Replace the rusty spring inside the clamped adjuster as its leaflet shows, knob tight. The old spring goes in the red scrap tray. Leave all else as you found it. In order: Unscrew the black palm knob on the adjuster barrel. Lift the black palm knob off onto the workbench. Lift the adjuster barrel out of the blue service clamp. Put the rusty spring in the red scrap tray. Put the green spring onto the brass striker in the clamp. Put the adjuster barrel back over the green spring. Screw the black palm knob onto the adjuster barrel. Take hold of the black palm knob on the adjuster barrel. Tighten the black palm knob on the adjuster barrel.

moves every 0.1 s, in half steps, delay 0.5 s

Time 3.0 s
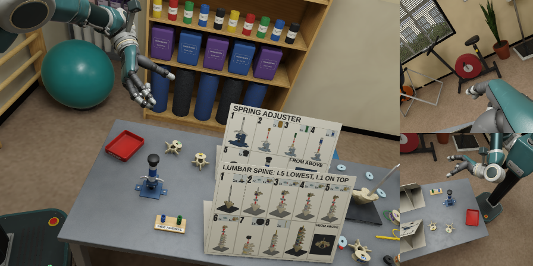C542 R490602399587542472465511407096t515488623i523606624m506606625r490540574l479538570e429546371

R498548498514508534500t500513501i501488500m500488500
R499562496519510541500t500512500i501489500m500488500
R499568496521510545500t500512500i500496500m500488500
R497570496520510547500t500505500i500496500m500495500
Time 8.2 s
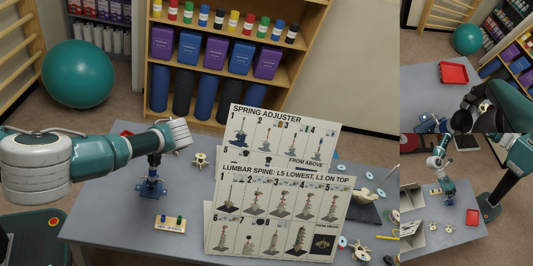C542 R489666397500600500457500590032t515522624i524569626m506570626r490540566l479539560e449591321

Rt503534487r500500497l501500497
R498498502500484500500t503535486i497481494m499481492r500500497
R498498502500456500500t504536485i498480493m500480492r500500497l501501498
R500498502498430500500r500500497l500501498
R500498502498408500500
R498496502500396500500t503538484i497479493m500479491r500501497l500500498
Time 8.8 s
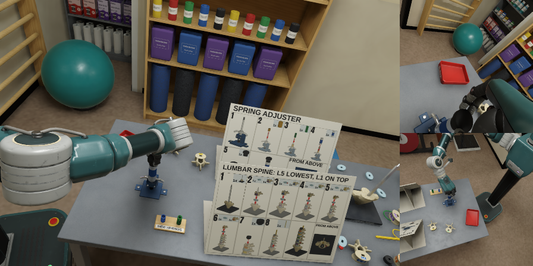C542 R489666396500600500457500590028t515525624i523568625m505568625r490540563l479539556e449591321

R498496502500392500500t503539482i497478492l500501498
R498496502498392498500e515502593
R498496502498392498500r499501499l500501499
R498496502498390500500
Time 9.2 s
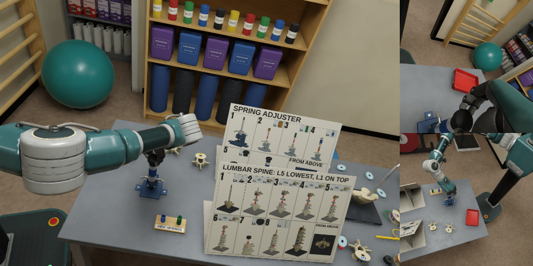C542 R489666396500600500426500567028t516525624i524568625m505568625r490540560l479540554e453593328

R498494502498390500500
R498494504498392498500t502539482r500501499l500501499
R498494504500392498500e494468519
R498494504500390498500
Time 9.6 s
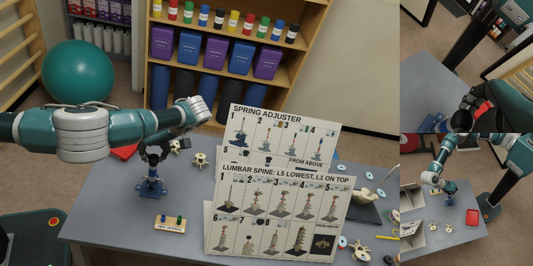C542 R490665397500600501401501483027t516526624i525567625m504568625r490541557l479541552e458596350

R498494504498390498500
R496494503500392498500
R496494503500392498500e488460464
R496494503500390498500
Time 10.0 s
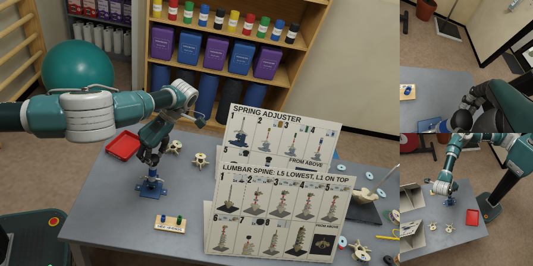C542 R490665397500600500437500423027t516526624i525567625m504568625r490542556l478542551e458593356

R496494503500390498500
R496494503502390498500
R494494503502392498500e482504403
R494492503502392498500
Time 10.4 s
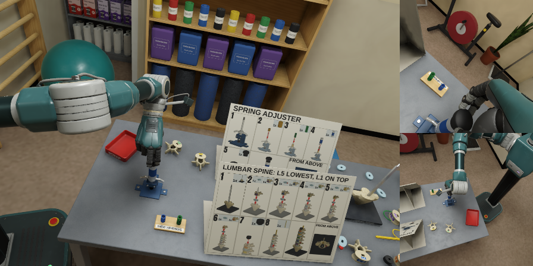C542 R490665397500600500523500403027t516526624i525567625m504568625r490542556l478542551e455583352

R494492503502390500500t502539483m501478490r500501500e472530388
R494492503502392498500e466536387
R494492503502394498500
R494492503502402498500e465526425
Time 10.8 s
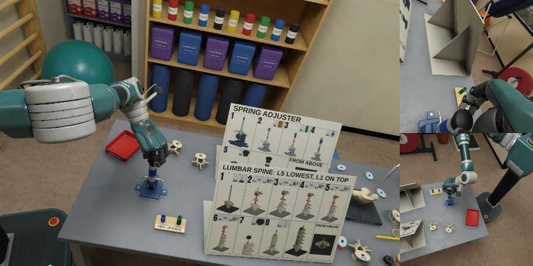C542 R490665397500600499587500451027t516526624i525567625m504568625r490542556l478542551e452580336

R494492501502416498500e473526444
R496492501502438498500e484516470
R496492503504470500500
hold
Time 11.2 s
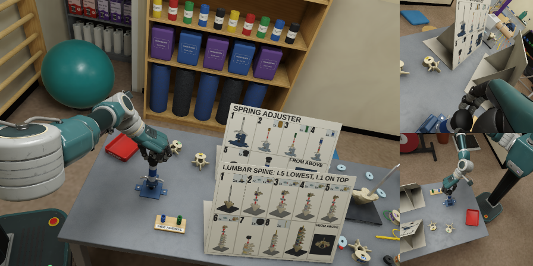C542 R489666397500600499598500519027t515526624i526567625m506569625r490543556l478542551e447585319

R496492503502500500500
hold
R496494503t502523493i497488497m500487496
R496498501t500502500i500499500m500499500
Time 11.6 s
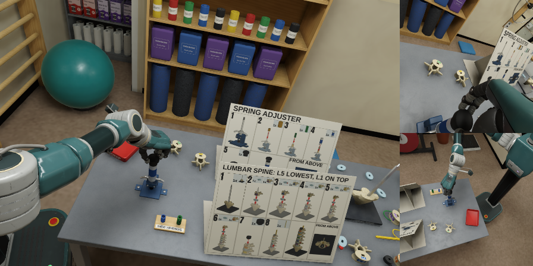C542 R489666397500600499573500568027t514525624i526566625m506569625r490543556l478542551e442589307

R496500501t500499500i500501500m500501500
Rt500499500i500501500m500501500
R496502501500512500500t500499499i500502499m500501499
R498502502500540502500t501498499i500502499m500502499
R498502502498568502500t501493500i500508500m500507499r500499502l500499501e519514523
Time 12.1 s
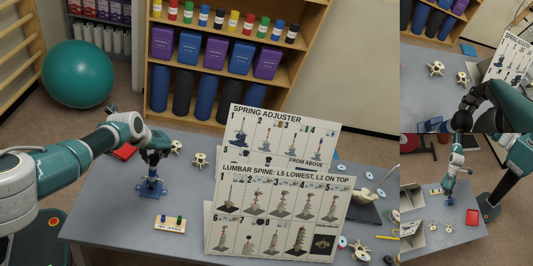C542 R489665397500600500573500568029t514524624i525567625m506569626r490543556l478542551e441590307

R500500502498590500500t501495501i499507501m501507500r500500504l501498505
R500500502500604500500t501498501i499503501m501503500r500499503l500498504
R500500502500608500500i499500500m500498500r500497504l501498504
R500500500498608500500i499499500r500498504l501498503
